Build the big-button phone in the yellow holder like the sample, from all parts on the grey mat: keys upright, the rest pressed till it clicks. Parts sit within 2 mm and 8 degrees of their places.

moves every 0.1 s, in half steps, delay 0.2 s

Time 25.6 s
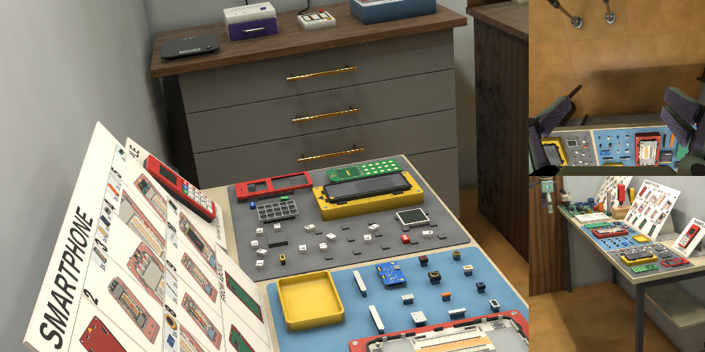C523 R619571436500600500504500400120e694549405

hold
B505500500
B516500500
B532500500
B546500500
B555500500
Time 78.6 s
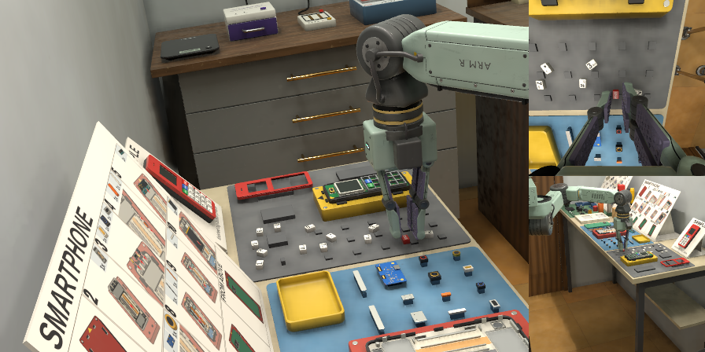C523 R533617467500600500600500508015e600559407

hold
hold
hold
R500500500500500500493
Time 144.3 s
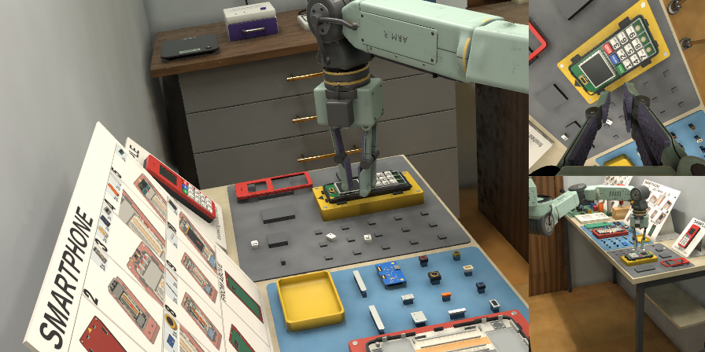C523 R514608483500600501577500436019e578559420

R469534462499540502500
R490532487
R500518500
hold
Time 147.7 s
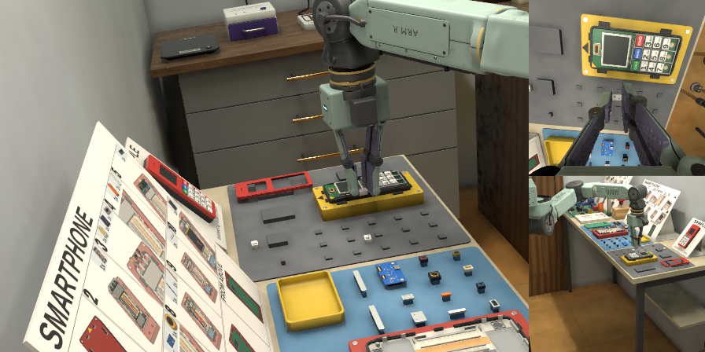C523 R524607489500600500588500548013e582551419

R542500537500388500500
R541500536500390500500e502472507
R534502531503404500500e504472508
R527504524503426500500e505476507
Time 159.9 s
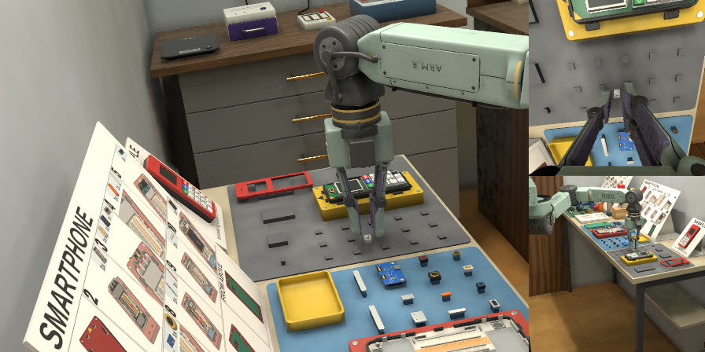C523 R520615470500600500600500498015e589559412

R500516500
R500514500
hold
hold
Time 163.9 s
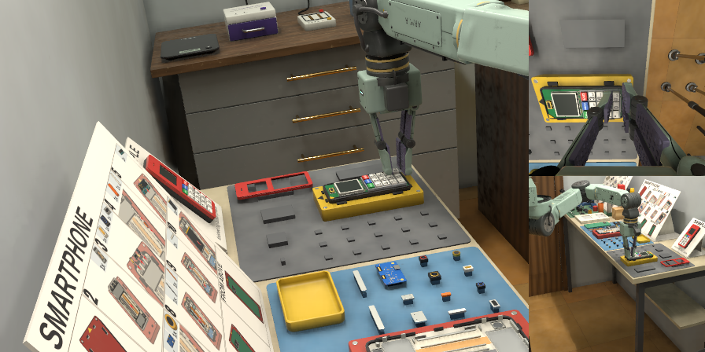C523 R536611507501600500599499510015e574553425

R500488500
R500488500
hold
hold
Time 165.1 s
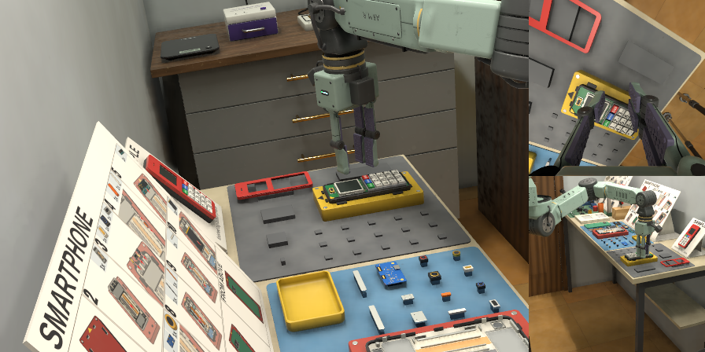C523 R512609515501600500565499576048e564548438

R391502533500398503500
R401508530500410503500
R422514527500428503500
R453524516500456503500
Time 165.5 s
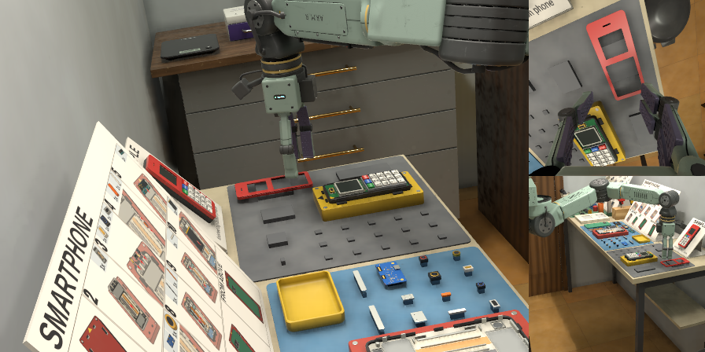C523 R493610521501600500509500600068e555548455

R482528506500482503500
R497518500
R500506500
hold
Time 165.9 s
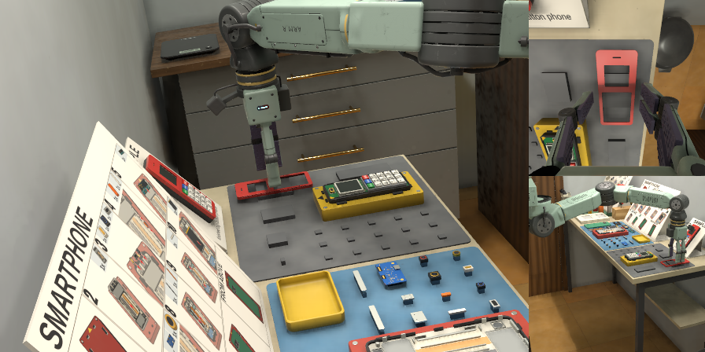C523 R487614523501600500489500599068e552551460

hold
R498508499
R498514499
R500516500
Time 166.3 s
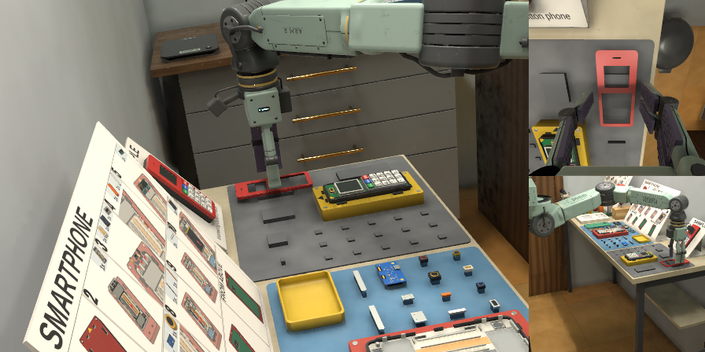C523 R487615523500600500489500599068e552551460

R502512501
R500508500
R500504500
hold
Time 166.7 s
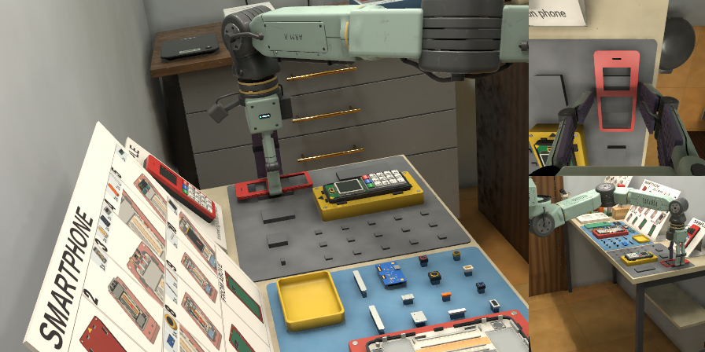C523 R487617523500600500489500599068e552552460

hold
hold
R500500500500500500485
hold
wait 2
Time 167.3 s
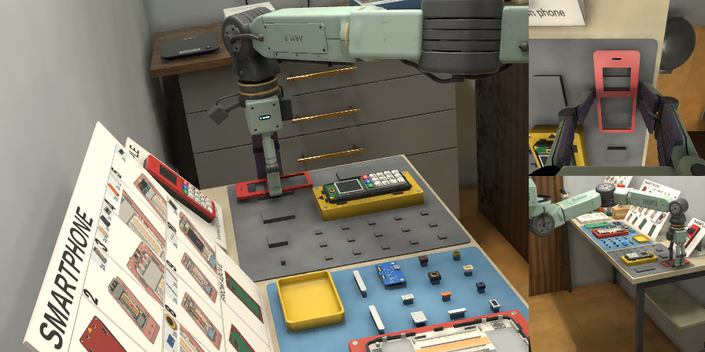C523 R487617523500600500489500599064e552552460

hold
hold
hold
hold
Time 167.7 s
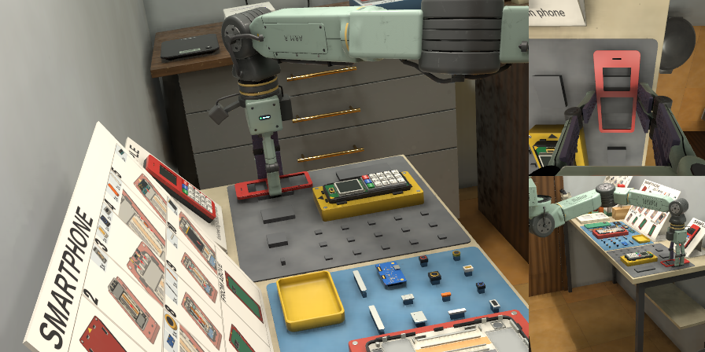C523 R487618523500600500489500599057e552552460

R500486500
R501472498
R512462492
R528464484
R554474469
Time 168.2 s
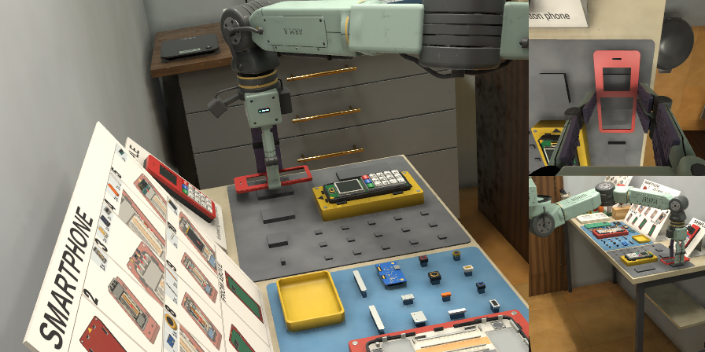C523 R488613523500600500489500599057e553550459

R577490457e539486426
R588498448500500497500
R591500448
R591500448
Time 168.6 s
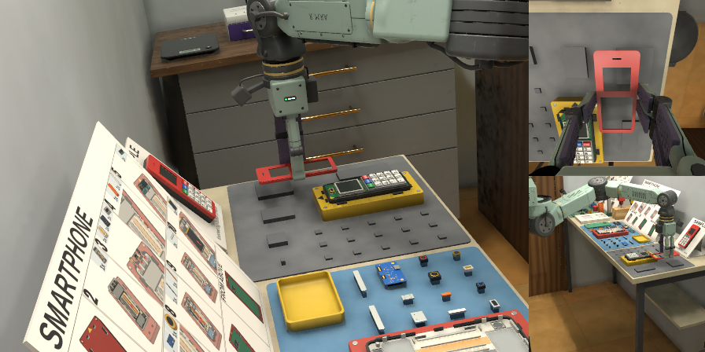C523 R505609513499600500489500599057e561546445

R590500449
R572502458
R555502470
R528500484
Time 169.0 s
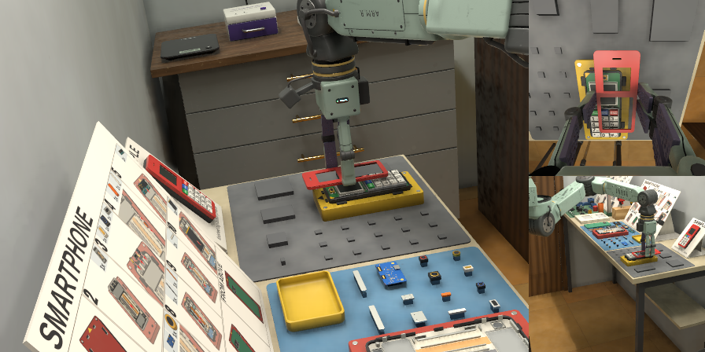C523 R521609503499600500489500599057e573543430

R511500493
hold
hold
R500506500
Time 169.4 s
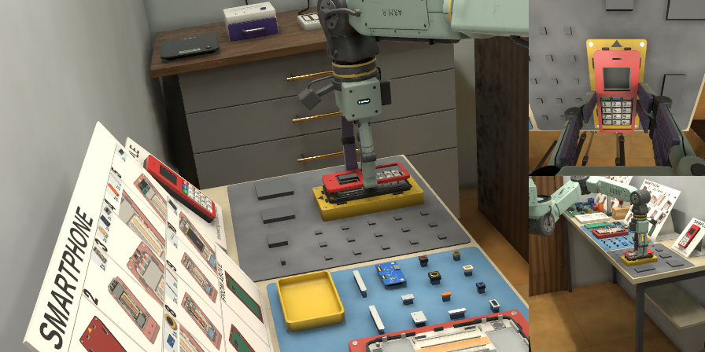C523 R524609502501600500489500599057e575542428

R500510500
R500510500
R500508500
R500506500
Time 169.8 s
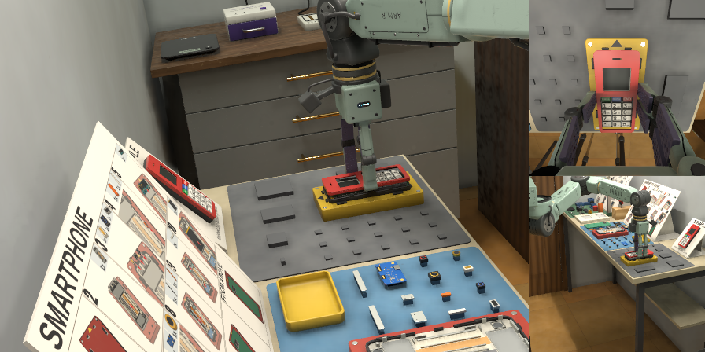C523 R524611502501600500489500599057e575543428

R500506500
hold
hold
R500506500
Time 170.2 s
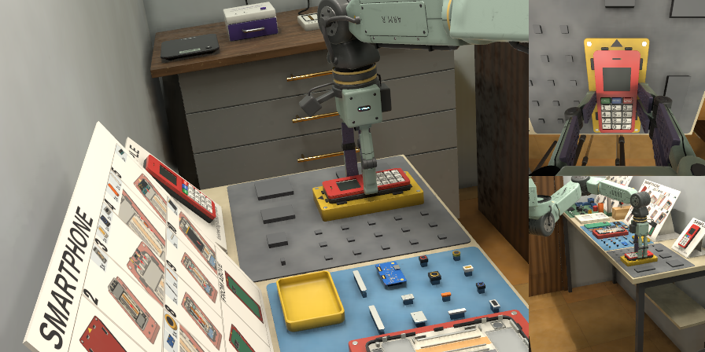C523 R524612502500600500489500599057e575543428

R500508500
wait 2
R500504500
R500498500
hold
R500496500
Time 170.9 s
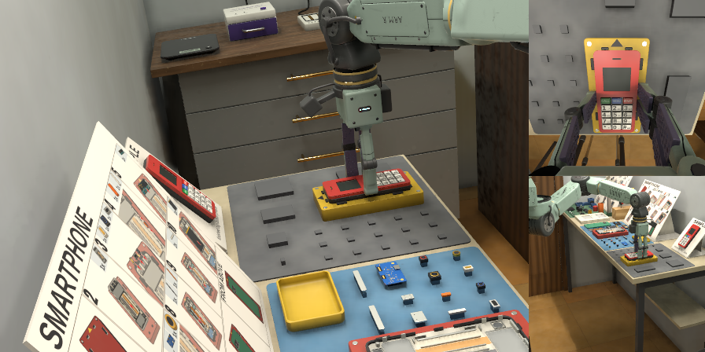C523 R524612502500600500489500599057e575543428

hold
hold
R500496500500500500518
hold
hold
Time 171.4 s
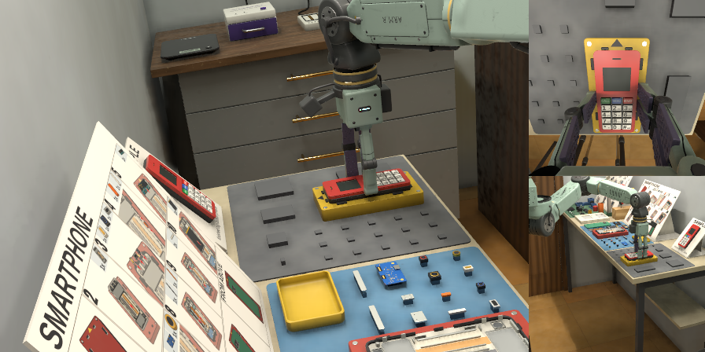C523 R524612502500600500489500599059e575543428

R500502500
hold
hold
R500496500
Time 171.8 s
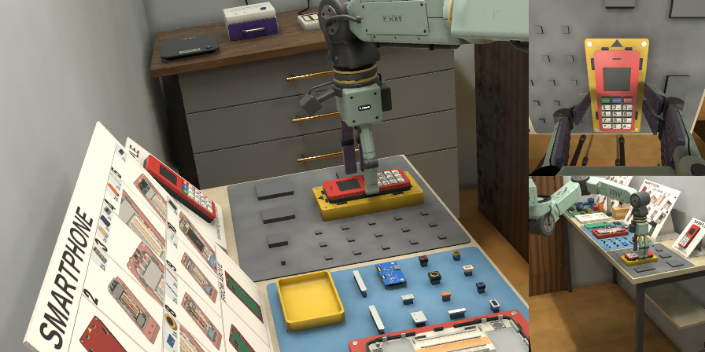C523 R524612502500600500489500599075e575543428

R500488500
R500472500
R500452500
R500434500
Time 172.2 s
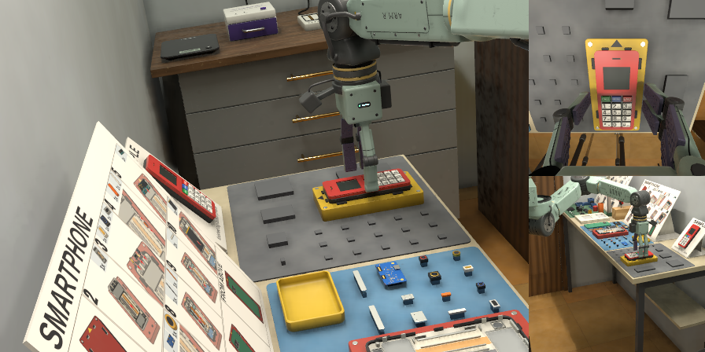C523 R524609502500600500489500599075e575542428

R500424500e500494503
R500428500e494508501
R500442500e496498505
R500462500e499488507
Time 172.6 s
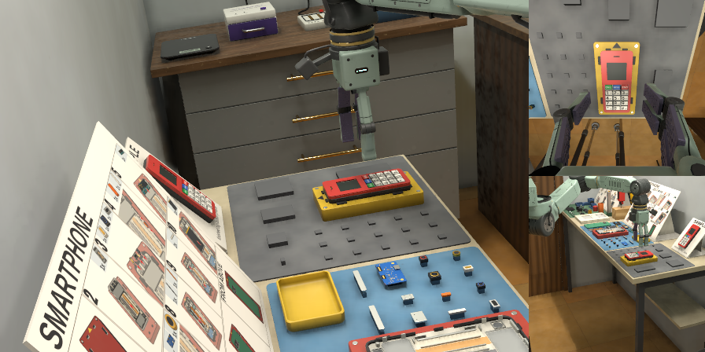C523 R524593502500600500489500599075e576540428

R500482500e499494504
hold
hold
hold
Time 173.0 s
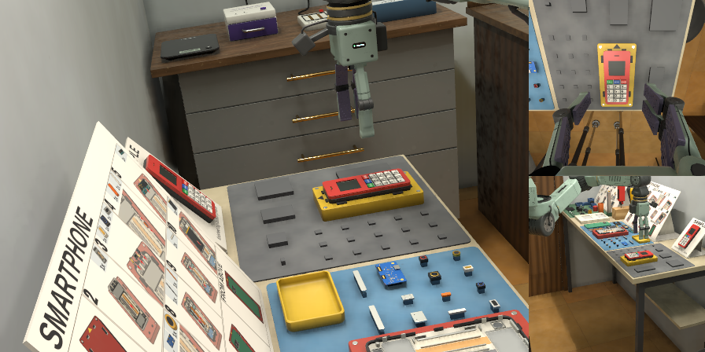C523 R524589502500600500489500599075e576538429

hold
hold
hold
hold
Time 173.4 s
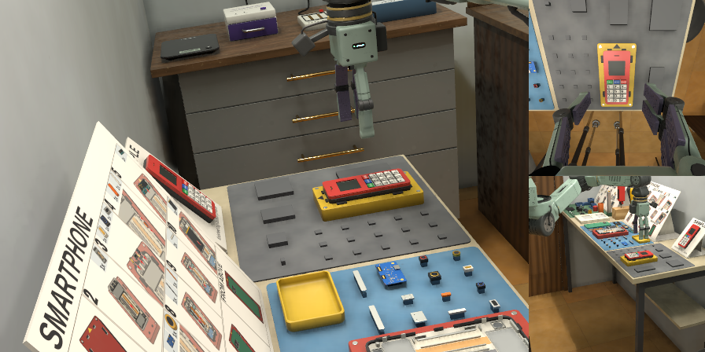C523 R524589502500600500489500599075e576538429

hold
hold
hold
hold
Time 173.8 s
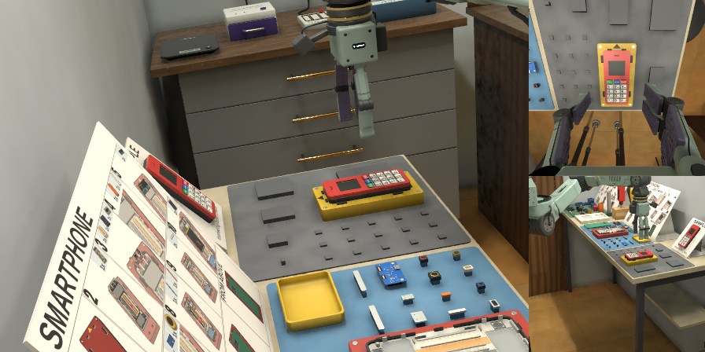C523 R524589502500600500489500599075e576538429

done
